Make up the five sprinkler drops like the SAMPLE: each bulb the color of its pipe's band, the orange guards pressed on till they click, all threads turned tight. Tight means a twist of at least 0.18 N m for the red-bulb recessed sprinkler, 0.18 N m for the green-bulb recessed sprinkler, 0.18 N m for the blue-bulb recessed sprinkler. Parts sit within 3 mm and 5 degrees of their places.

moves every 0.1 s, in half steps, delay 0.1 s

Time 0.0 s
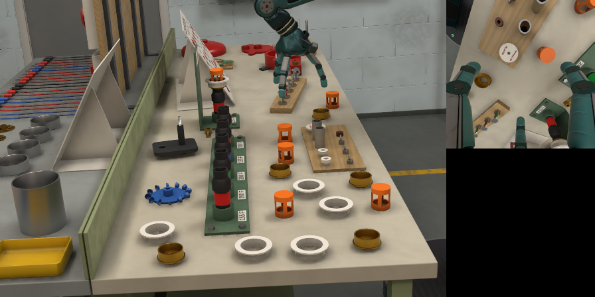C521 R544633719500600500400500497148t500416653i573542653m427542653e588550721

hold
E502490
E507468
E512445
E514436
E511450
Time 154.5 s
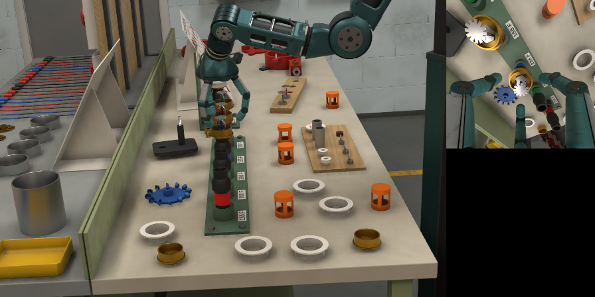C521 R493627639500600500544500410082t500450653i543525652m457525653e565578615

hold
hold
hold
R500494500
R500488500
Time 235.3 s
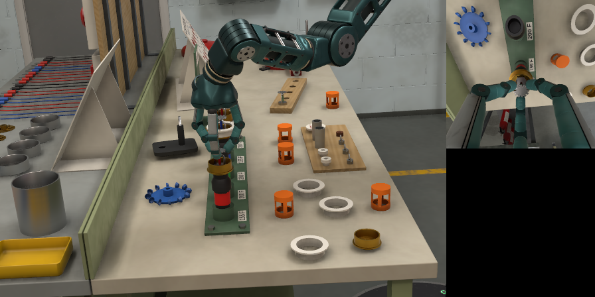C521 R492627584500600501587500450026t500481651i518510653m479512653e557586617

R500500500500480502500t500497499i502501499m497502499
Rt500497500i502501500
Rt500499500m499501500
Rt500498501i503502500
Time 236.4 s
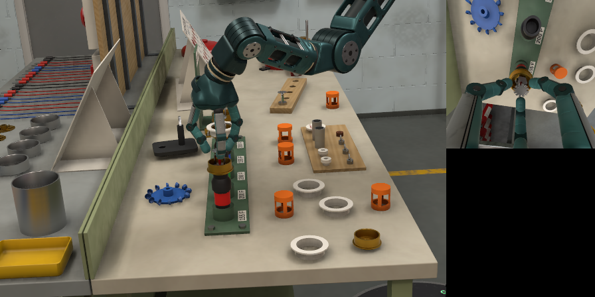C521 R492627584499600500594501465036t500474652i522513653m477513653e558587618

hold
hold
R500500498t500505500i496497500m505497500
Rm509495500
Rt500505500i495497500m505497500
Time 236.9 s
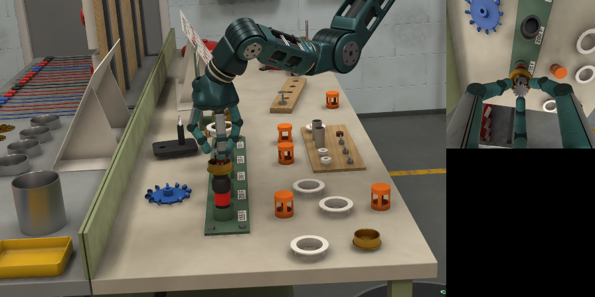C521 R492627584499600500594501465029t500478652i520512653m480511653e558587618

Rt500505500i495497500m505497500
R500500500500500498500t500505500i495497500m500500499
Rt500508496i489494494m513492493
Rt500516491i479488487m523487486
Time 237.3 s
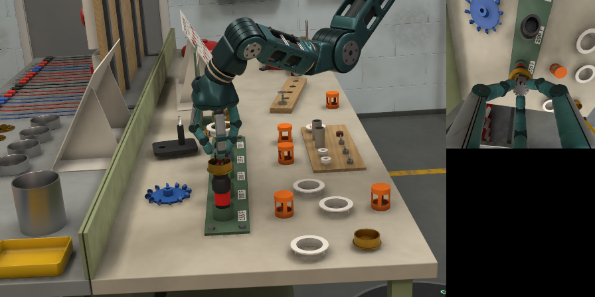C521 R492627584500600500594500465024t500481653i517510653m482510653e558587618

Rt500516491i479488486m523487486
hold
Rt500517491i477487485m524486485
Rt500518491i477487485m525486485
Rt500518490m525485484
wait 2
Rt500519490i475486483m527485483
Rt500522488i472484480m529483480
Rt500524486i469482477m532481477
Rt500526485i468482475m533481475
Ri468482475
hold
R500496500500502500500
R500496502500514500500
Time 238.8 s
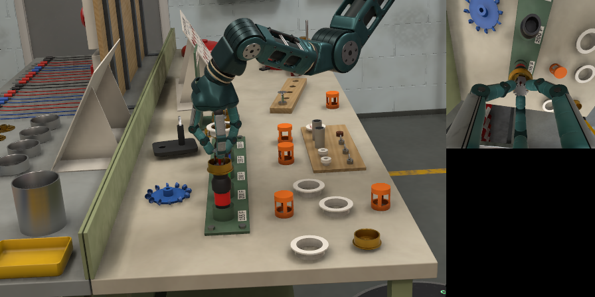C521 R492627584500600500594500465021t500482651i516509652m483510652e558587618

R500496502500526502500
R500496500500532502500
R500496500500532500500
R500496502500522500500
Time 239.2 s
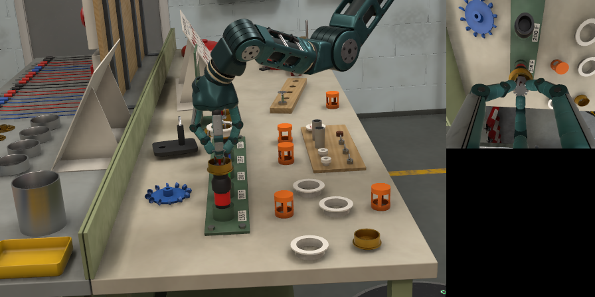C521 R492627584500600500588500452021t500482651i516509652m483510652e557585616

hold
hold
Rt500520489i474486483m526485483
Rt500507497i490495496m510494496
Rt500499500i501500500m499500500
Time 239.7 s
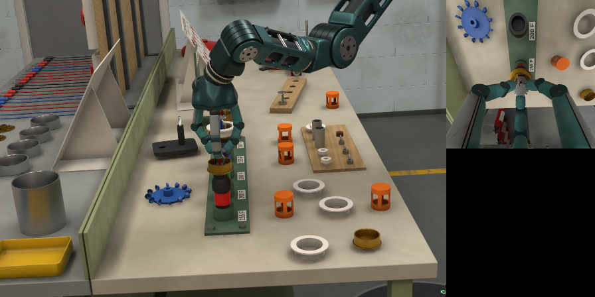C521 R492627584500600500584500445022t500481651i517510652m483510652e556584616

Rt500499500
R502500500t500498500i501501499m499500499
Rt500498500i501501499m499500499
Rt500494500i505503500m496502500
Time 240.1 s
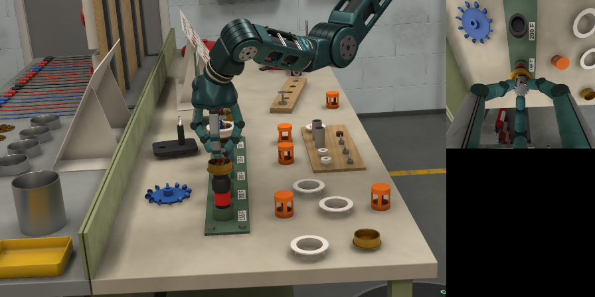C521 R492627584500600500583500444027t500479652i519511652m480511653e556584615

Rt500488500i510506500m490506500
Rt500484500i514508500m486508500
Rt500485500i513507500m487507500
hold
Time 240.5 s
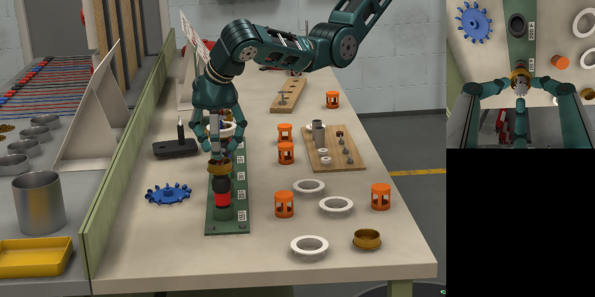C521 R492627584500600500583500444052t500465652i529517652m470517652e556583615

hold
R500498500
R500494500
R500488500
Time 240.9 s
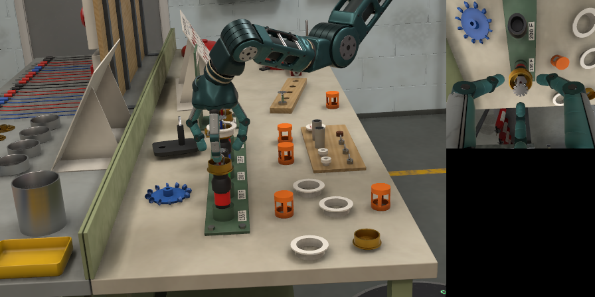C521 R492627584500600500583500444065t500459652i535520652m465520653e556583615

R500482500
R502476500
R512468495500494500500
R525464487500488500500
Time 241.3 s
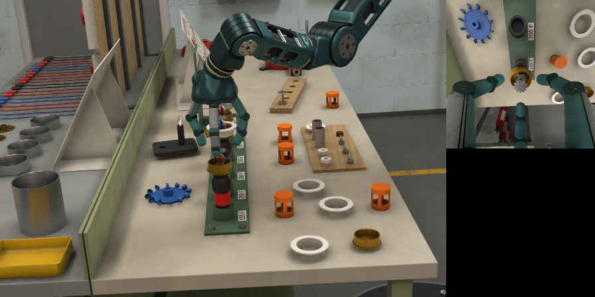C521 R492623584500600500583500444065t500459652i535520652m465520653e556583615

R545474476500478500500
R564490467500468500500
R574506463500464498500
R574518461500464498500
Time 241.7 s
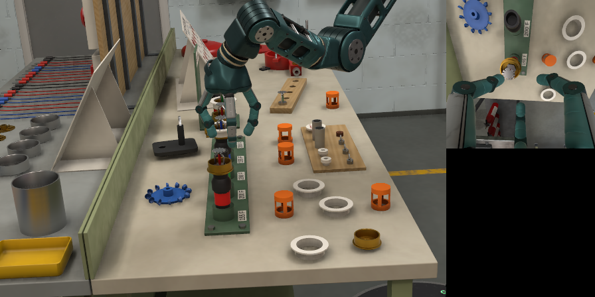C521 R503618578499600500592501460065t500459652i535520652m465520653e564589614

R572524461500464500500
R572528463500464500500
R572532463500464498500
R572534461500464498500
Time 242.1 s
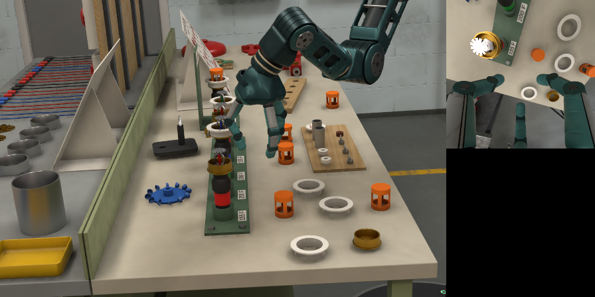C521 R518623570499600500599501486065t500459652i535520652m465520653e574596614

R572534461500464500500
R572536463500464500500
R574540463498464498500
R574542463498464498500
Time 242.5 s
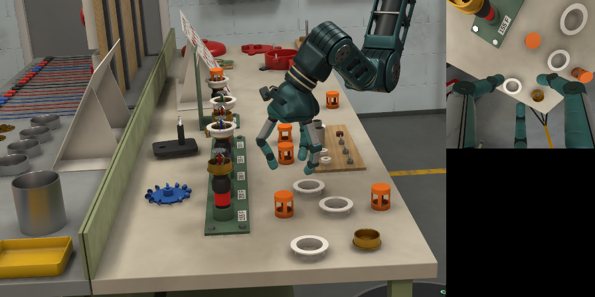C521 R534631562499600501599500513065t500459652i535520652m465520653e583601616

R572542461500464500500
R572544461500464500500
R572546461500464500500
R570548465498466498500
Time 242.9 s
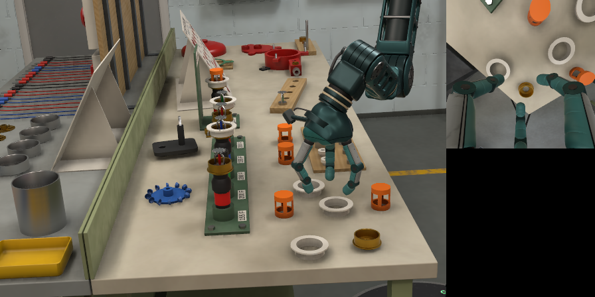C521 R549640554500600501592500538065t500459652i535520652m465520653e591604618

R561544469498470498500
R547538476498476500500
R531526483498484500500
R516516493500492500500
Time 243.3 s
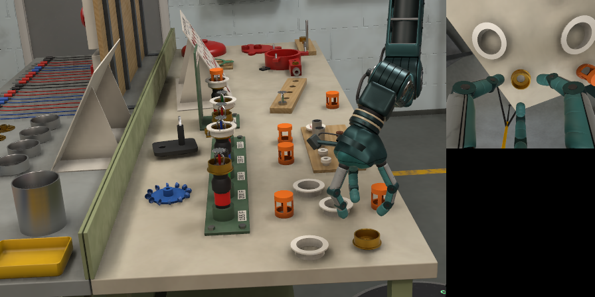C521 R561649548500600500583500556065t500459652i535520652m465520653e596606619

R506510496
R502506498
R502504500
hold
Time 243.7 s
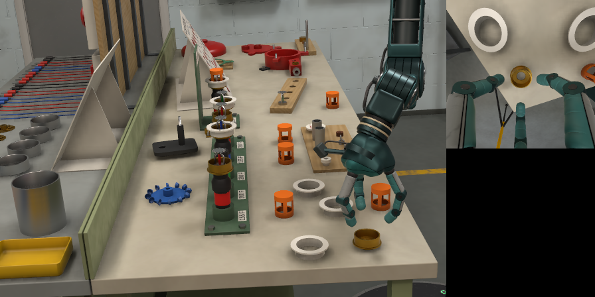C521 R562651547500600500581500558065t500459652i535520652m465520653e596606619

hold
hold
hold
R498514502t500504500i497498500m503498500
R498532502t500507499i491495498m509495498
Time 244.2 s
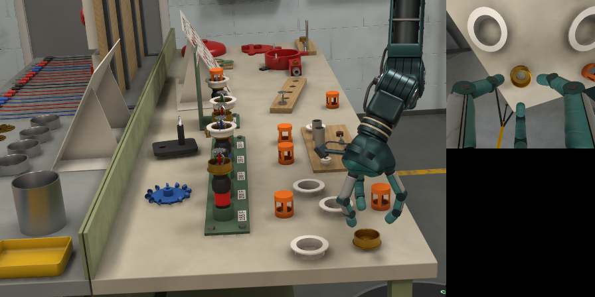C521 R562652547500600500581500558064t500459652i535520652m465520653e596606619

R500544502t500501500i499499500m502499500
R500546502t500503500i495497499m505497499
R500540502t500499501i502501501m498501501
R500530500
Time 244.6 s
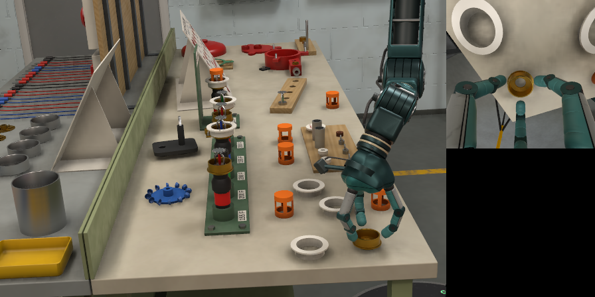C521 R562661547500600501581500558054t500464652i530517652m470517652e596607620

R500516500
hold
hold
hold
Rt500505500i496498500m504497500
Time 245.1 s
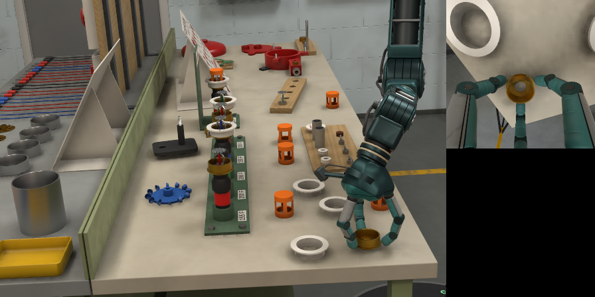C521 R562663547500600500581500558057t500463652i532518652m468518653e596607621

R500500500500498500500
Rt500505500i496498500m505497500
Rt500505500i496498500m505497500
Rt500505500i496498500m505497500
Rt500501500i499500500m502499500
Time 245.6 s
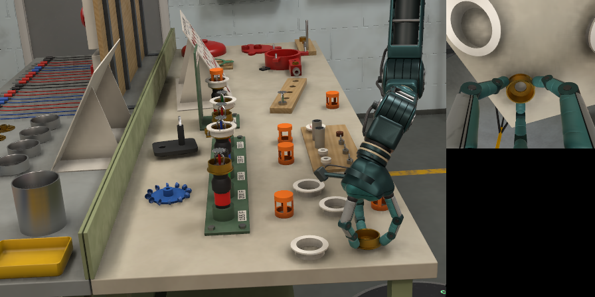C521 R562663547500600500581500559047t500469653i528516653m473516653e596607621

Rt500506497i492495497m509495496
Rt500513495i484491493m517490492
Rt500517493i479488490m522488489
hold
R500498500m520489491
R500496500
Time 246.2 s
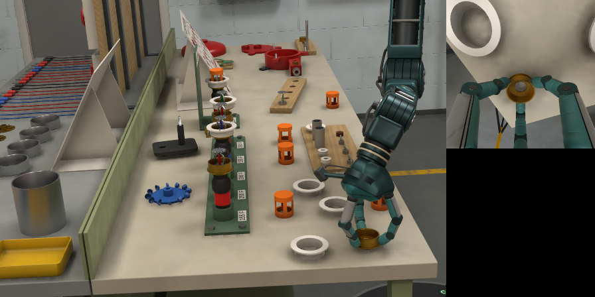C521 R562663547500600500581500559043t500470652i526515652m475515652e596607621

R500490500
R500486500
R490480508500504500500
R473472523500508500500
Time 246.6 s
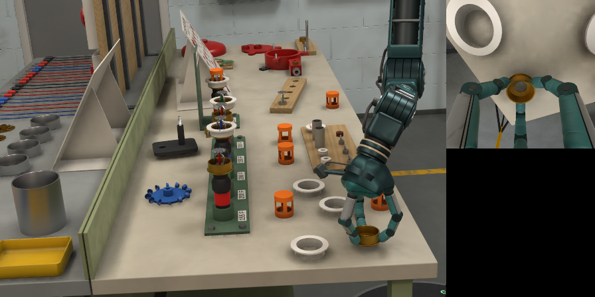C521 R561661548500600500582500558043t500470652i526515652m475515652e596607621

R454464542500512500500
R439456557500516500500
R427450565500520500500
R425448567500520500500
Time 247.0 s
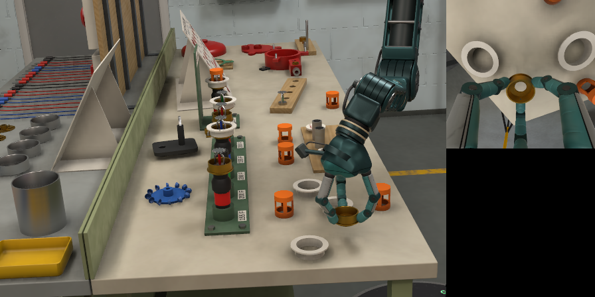C521 R549652559500600500588500548043t500470652i526515652m475515652e593609626

R425448569502520500500
R425448569502522500500
R425448567500522500500
R425450567500520500500
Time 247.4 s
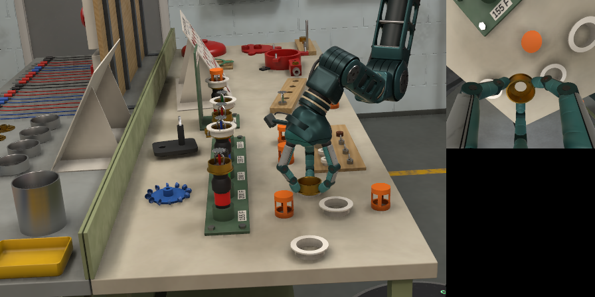C521 R533641573500600499594500534043t500470652i526515652m475515652e586608629

R425450567502520500500
R423448567502520500500
R423448567502520500500
R423450569500522500500
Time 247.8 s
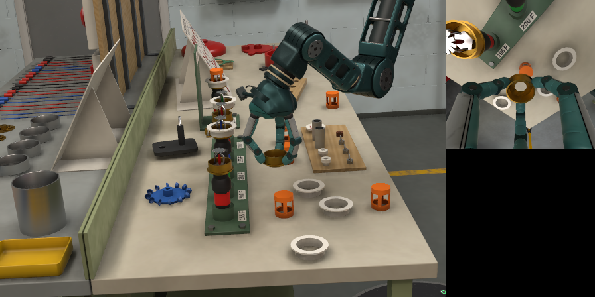C521 R517630588500600500598500520043t500470652i526515652m475515652e577605630

R425452569500522500500
R423452571502520500500
R429456563502518502500
R440464553502518502500
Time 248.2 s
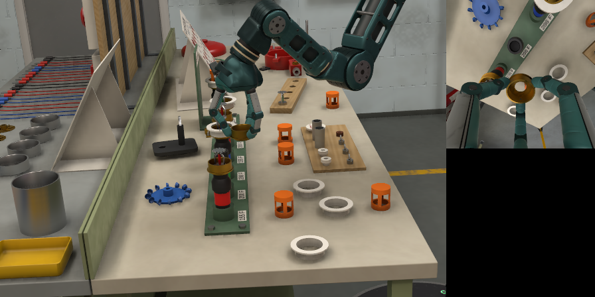C521 R501620602500600500600500505043t500470652i526515652m475515652e565600632

R454476540500514500500
R471486527500508500500
R485496515
R494500508500502502500
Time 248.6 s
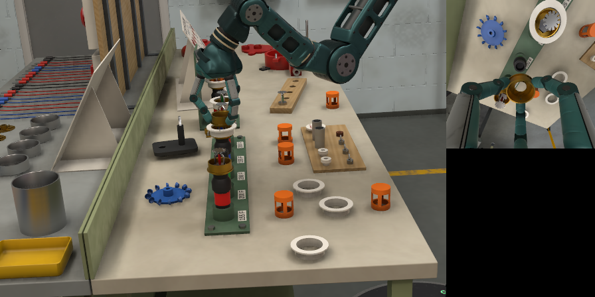C521 R494617608500600500600500498043t500470652i526515652m475515652e560597633

R496502504
hold
hold
hold
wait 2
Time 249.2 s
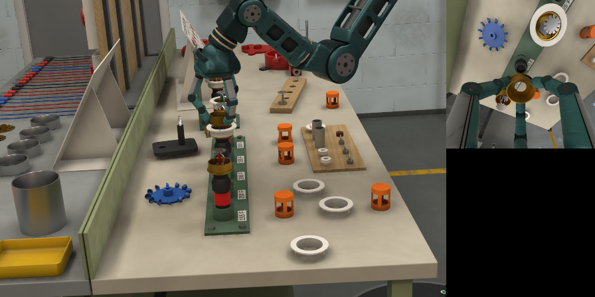C521 R494617609500600500600500497043t500470652i526515652m475515652e560597634

R498522506
R495544512
R495560514
R496564510i481487491
